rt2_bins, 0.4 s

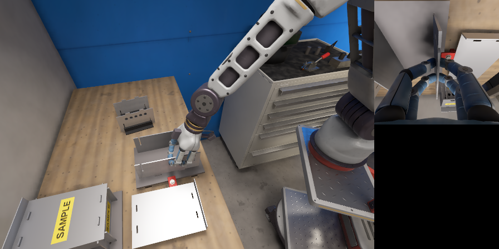R 809 219 96, 31 23 -92, -54 84 3, 0, tips 18 -6 145, 18 6 146, -18 6 146, -18 -6 145. Base. Camera 676 531 606, 20 -67 -71, -96 -29 0

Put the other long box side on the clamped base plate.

0 129 127 125 128 128 128 255 128 128 128 128 128 128 128 128 128 128 128 128 128 128 128
